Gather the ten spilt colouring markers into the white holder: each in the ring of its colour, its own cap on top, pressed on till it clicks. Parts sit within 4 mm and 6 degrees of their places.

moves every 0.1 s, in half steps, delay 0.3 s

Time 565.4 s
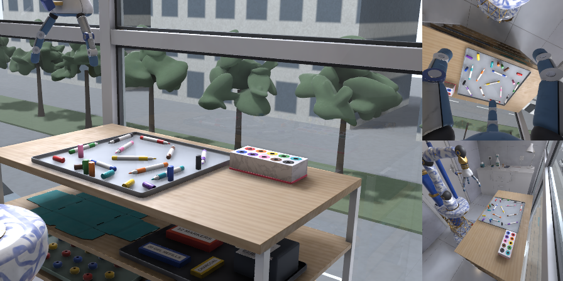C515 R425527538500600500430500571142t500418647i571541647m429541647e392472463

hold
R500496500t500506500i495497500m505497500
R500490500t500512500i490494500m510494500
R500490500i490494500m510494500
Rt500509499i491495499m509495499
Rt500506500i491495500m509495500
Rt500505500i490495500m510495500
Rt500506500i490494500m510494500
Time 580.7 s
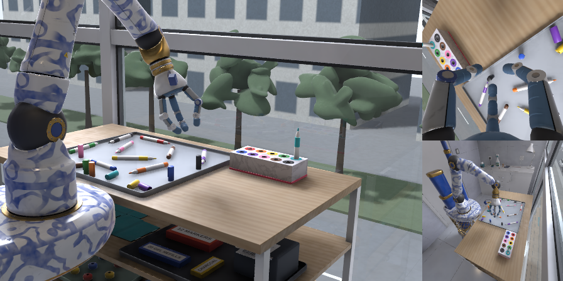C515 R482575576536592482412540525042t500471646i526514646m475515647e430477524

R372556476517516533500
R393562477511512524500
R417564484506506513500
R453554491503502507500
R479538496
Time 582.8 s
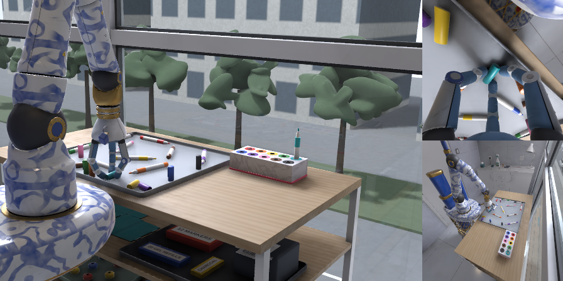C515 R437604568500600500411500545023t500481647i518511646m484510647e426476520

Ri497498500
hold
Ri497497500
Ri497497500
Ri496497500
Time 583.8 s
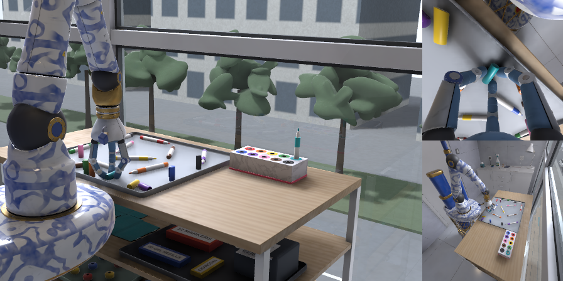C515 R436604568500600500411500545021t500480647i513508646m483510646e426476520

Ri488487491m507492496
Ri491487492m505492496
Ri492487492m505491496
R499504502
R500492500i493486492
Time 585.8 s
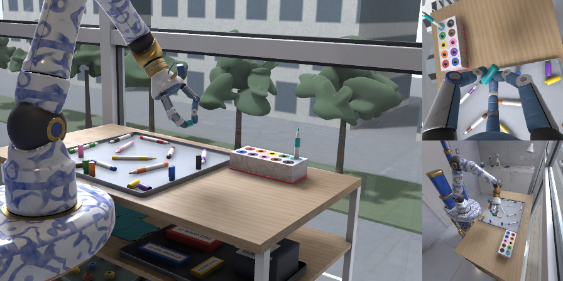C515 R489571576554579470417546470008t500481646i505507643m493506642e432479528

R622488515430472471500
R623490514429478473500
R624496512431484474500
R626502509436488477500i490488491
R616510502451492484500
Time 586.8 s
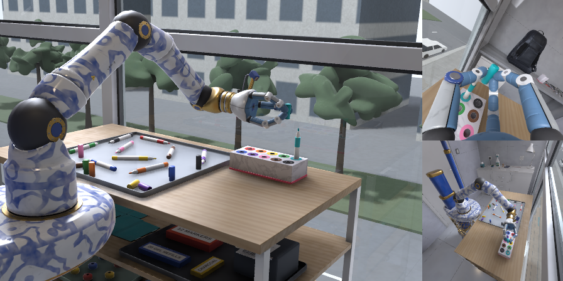C515 R552565580588503452453496412008t500481646i506506643m494506642e454514560

hold
R500500500500498500500
hold
hold
R500506500502500501500
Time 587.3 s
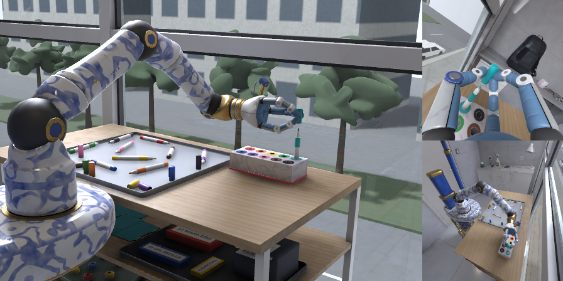C515 R558567579588500453453495412008t500481646i506506643m494506642e457518560

R500514500
R500520500502500501500
R500522500
R500524500
R500526500
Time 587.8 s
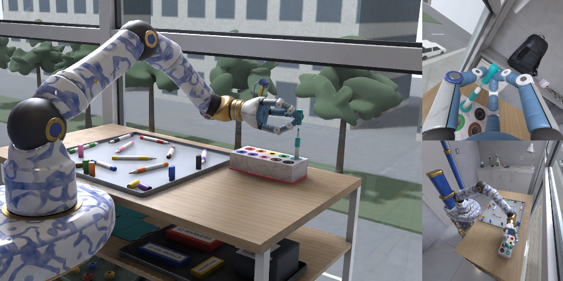C515 R558569579589501454454495411008t500481646i506506643m494506642e457518560

R500526500
R500520500i490487491m509490493
R500514500
R500510500
Ri488490491m510493493
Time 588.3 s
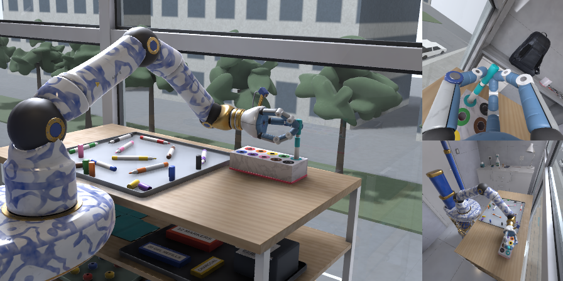C515 R558576579589502454454495411008t500481646i506506643m494506642e458522562

R500504500
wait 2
R499502502t500515492i490491492m507493494
R497500501t500507496i500497498m498498499
R493498503t500498499i511504502m488504503
R491496503t500494501i515506504m485506505
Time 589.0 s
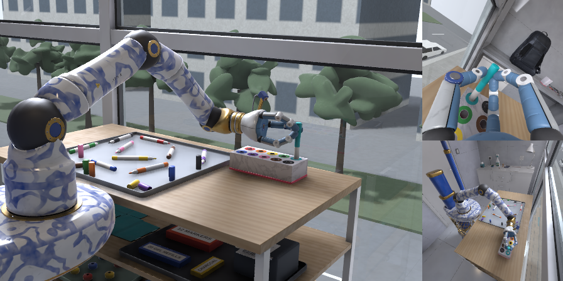C515 R558577579589501454454496411008t500481646i506506643m494506642e459524563

R483492508t500494501i517506504m484507505
R474488514504500501500i513504503m490505503
R459480523522502503500i504501501m497502501
R444474530546504506500t500500499
R430476538568510509500t500501500i498500500m501499500
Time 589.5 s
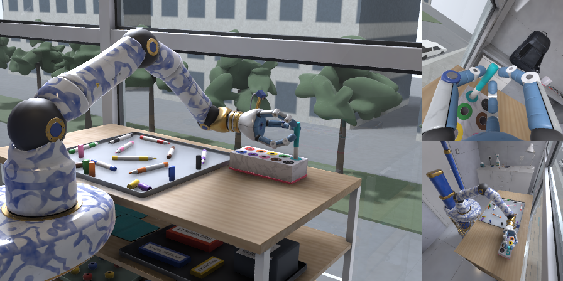C515 R556577580589502454454495411029t500476647i518511646m481511646e457522563

R424480543583516509500
R419484547588522508500
R415488549588530508500
R410494553585536508500
R410498553580540509500
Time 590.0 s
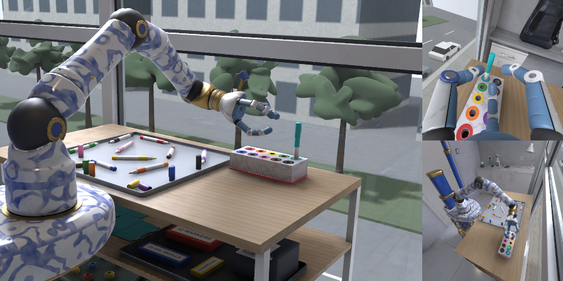C515 R540572589585527455448533421034t500475647i522513647m478513647e450510559

R406502556576546512500
R403506556571550513500
R401508559567552515500
R398508560561554516500
R397512562554556519500
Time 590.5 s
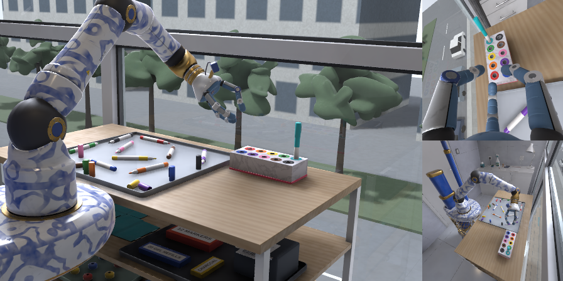C515 R516572603568564464428568484034t500475647i522513647m478512647e444501555

R393516564552558520500
R393520564546558521500
R391520565541558522500
R389524566535558523500
R389528566531556523500
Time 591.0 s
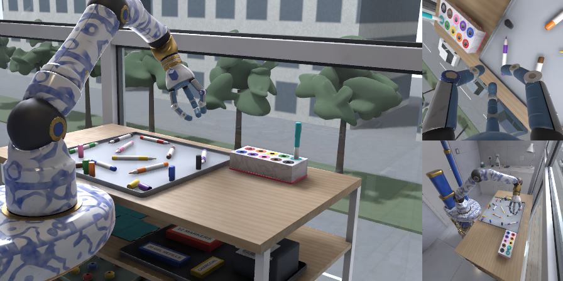C515 R488575620543587478431548554034t500475647i522513647m478512647e440502557

R388532568528554523500
R387534570523552523500
R385538570519548522500
R386544568515540522500
R401548559511528517500
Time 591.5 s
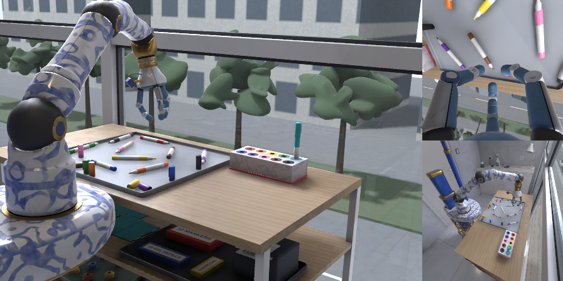C515 R458582638517598491464515592034t500475647i522513647m478512647e435508564

R420548548508518510500
R450542532
R475532517
R493518507
hold
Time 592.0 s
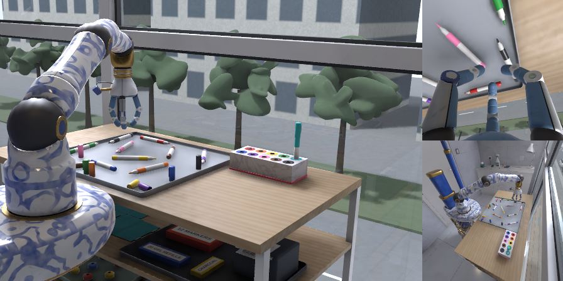C515 R430593655501600499494501600034t500475647i522513647m478512647e426522574

hold
hold
R499516494499500502500
R498530492
R499534494501498503500
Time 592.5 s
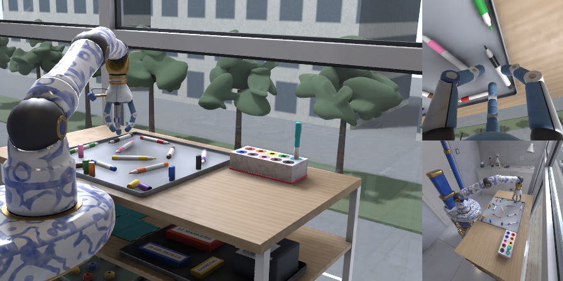C515 R427597657500600500495500600034t500475647i522513647m478512647e425526576

R501530498
R501522498500500500500
R500514500
R500506500
Ri501500500
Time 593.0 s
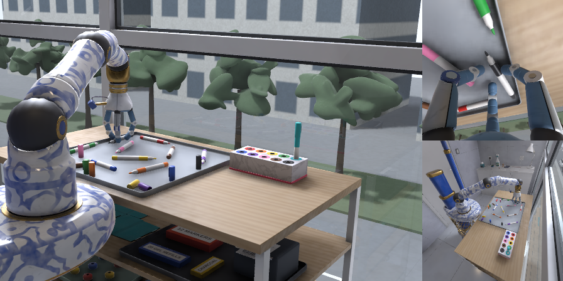C515 R427604656499600500494500600034t500475647i522513647m478512647e426526575

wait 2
Rt500505500i496498500m505498500
hold
Rt500506500m505497500
Rt500505500i496498500m505497500
Rt500505500i496498500m504497500
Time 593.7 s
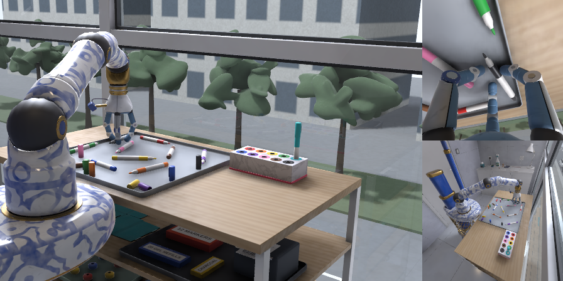C515 R427605656499600500495500600030t500477647i519511646m480512647e426526576

Rt500505500i496497500m505497500
Rt500506500i501500500m505497500
Rt500506500m501500500
Rt500507499
Rt500507499
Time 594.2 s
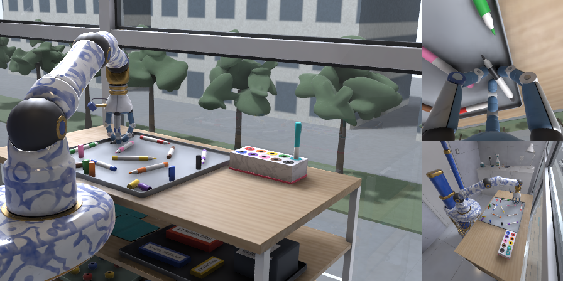C515 R427605656499600500495500600018t500483647i516510647m486508647e426526576

Rt500507499
Rt500505498i492495497m507496497
Rt500512493i481488490m518490490
Rt500518487i472483481m526485481
Rt500520486i471482479
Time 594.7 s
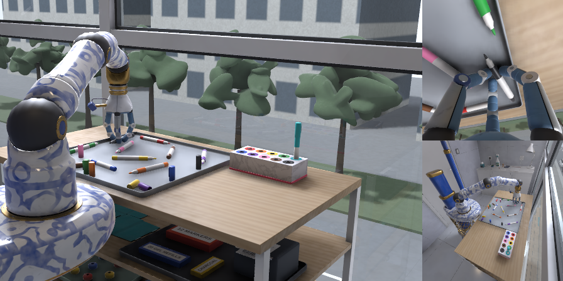C515 R427605656499600500495500600015t500490647i518512647m487508647e426526576

Rt500519488i472481480m521489484
Rt500518489
hold
hold
R503488499
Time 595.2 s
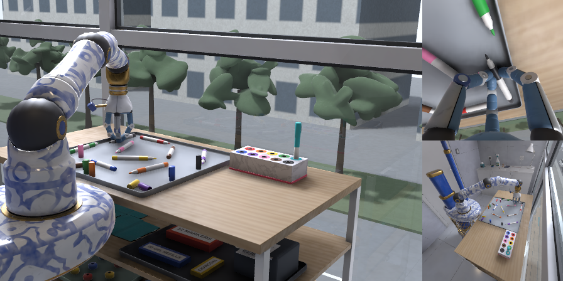C515 R427605656499600500495500600005t500493645i515511646m494501643e426526576

R508472496
R527448482498498499500
R548432467498496496500
R573426450492484487500e530440465
R594432437484472477500
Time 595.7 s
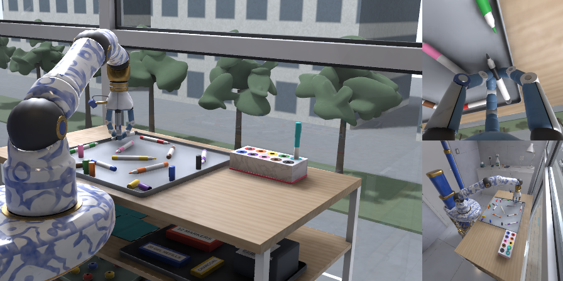C515 R428601655499600500495500600005t500492645i514511646m494501643e426525575

R604442432478462471500
R608452427473456465500
R608460427466454464500
R608466427461454465500
R609472428455454466500
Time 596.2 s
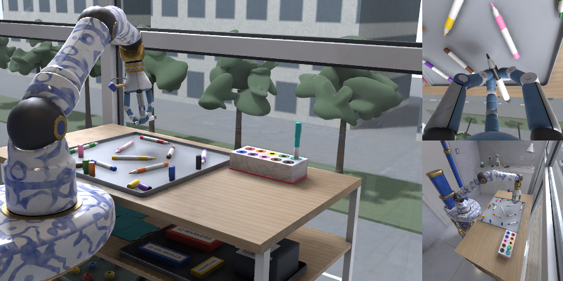C515 R451584640517598490473514595005t500492645i514511646m494501643e432510566

R609476428453454466500
R609480428449456469500
R609482428446460469500
R608486430440464470500
R608488430439466472500
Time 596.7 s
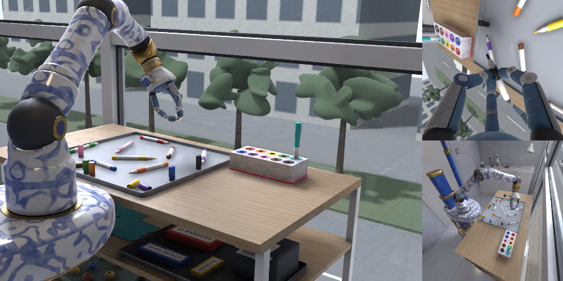C515 R480576620552581472448556564005t500492645i514511646m494500643e433503561

R609492428437470475500
R612494428434474476500
R614496429436480477500i474480481m521491485
R615498427435484479500
R616502425438488481500
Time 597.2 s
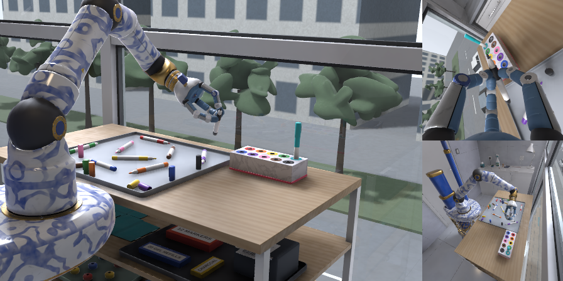C515 R510572600578546458453588508005t500492645i514511646m494500643e436502559

R615506430444490483500
R606508438458494487500
R590512447472496491500i475479480
R564512461484498495500
R538510479
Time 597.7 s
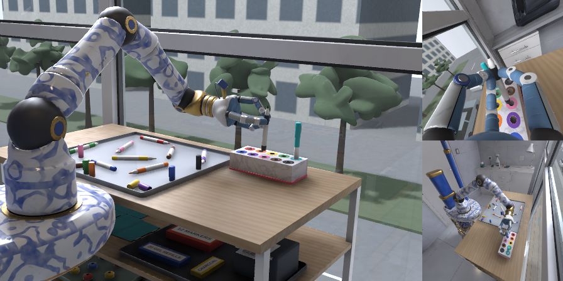C515 R540571581588508453469584456005t500492645i514511646m494500643e445510562

R517506492
R507502497
hold
hold
R500504500497500501500
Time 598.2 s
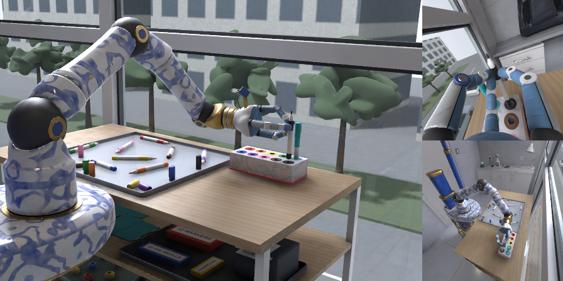C515 R552573573588501453471580447005t500492646i515511646m494500643e451516563

R497508501
R497510501497500501500
R498510499
R500510500
R500510500
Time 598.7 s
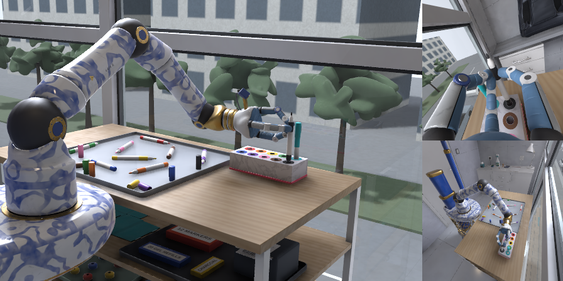C515 R552574573589501453471579446005t500492646i515511646m494500643e452517563

R500506500
hold
hold
R500510500
R500522500
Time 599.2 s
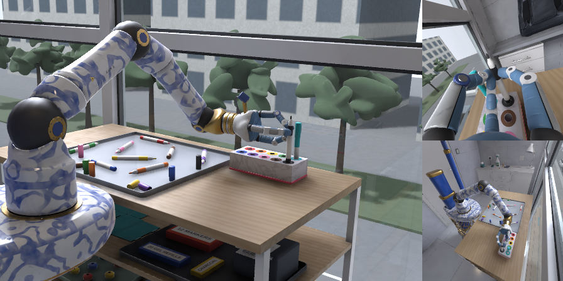C515 R552576573589500453471579446005t500492646i515511646m494500643e452519564

R500532500
R500534500
R500526500t500518489i474478479
R500518500
R500508500
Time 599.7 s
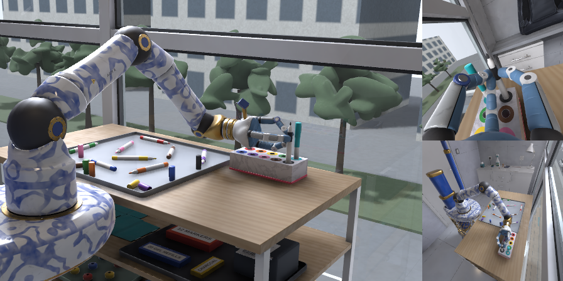C515 R552581573588500453471579446005t500492646i515511646m494500643e453522565

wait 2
Rt500514492i479484486m516493489
R499498502t500505498i493494496m506498497
R496498502t500499500i501500500m499500500e504498498
R491496503t500499500i501500500m499501500e502494497
R483490508t500499500i501500500m498501500
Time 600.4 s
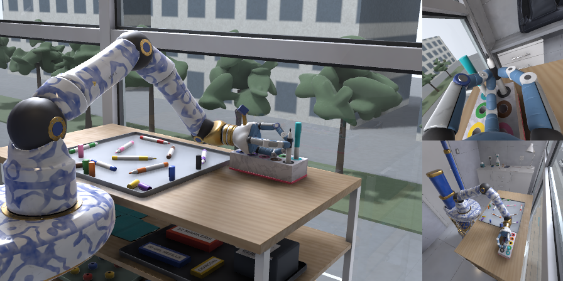C515 R552585573589500453471579446006t500492646i515510646m494500643e453525566

R472480513502500501500t500498499i501500499
R457462517507500514500t500493500i504502500m494504501
R444446520517498533500t500486500i510505500m488509502
R430440519531496554500t500484500i512506500m485511502
R424446517543496573500t500488500i508504500m488510502
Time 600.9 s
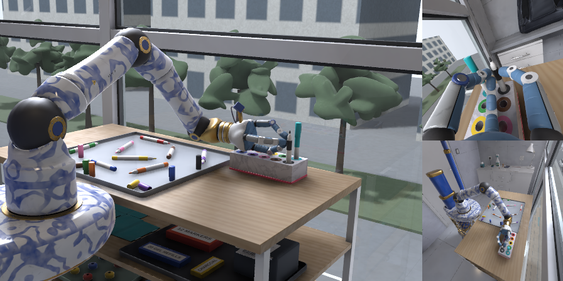C515 R549582575589501454471579446010t500489646i517511647m492501643e452522566

R417456517548496584500i503501500m492506501
R411472518548494587500i499499500m496503501
R407490521547494586500i498498500
R403508520546496583500
R400532521544498579500
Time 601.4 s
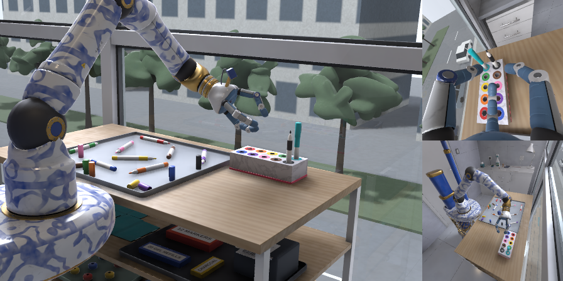C515 R530571581575556465434567467042t500472646i528517646m477513646e445492544

R403554520538498570500
R419572518526498551500
R441578514515500532500m500501500
R467564507
R486544500503500507500
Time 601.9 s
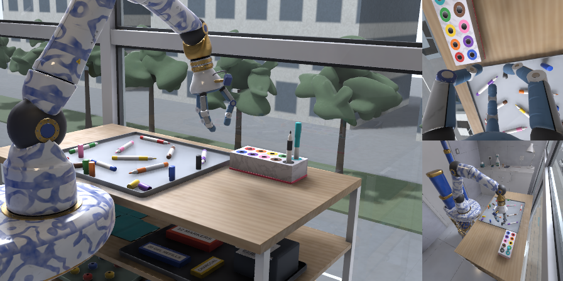C515 R502577587519598499403518482042t500471646i526515646m475514646e448483525

R496522499
R500508500
hold
hold
R499514502t500502500i498499500m502499500
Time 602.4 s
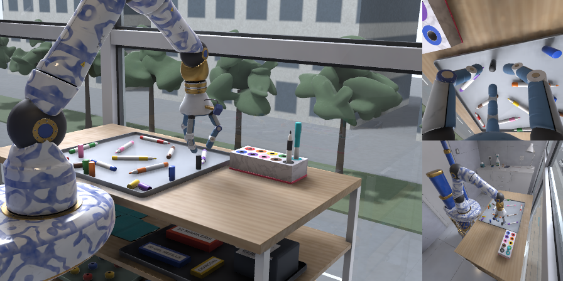C515 R493591589505600506402506482042t500471646i526515646m475515646e452486526

R499530504t500504500i496498500m504497500
R499536504t500504500
R501530503503500499500t500504500i496498500m504497500
R500522500t500504500i496498500m504498500
R501514498t500504500i496497500m504498500
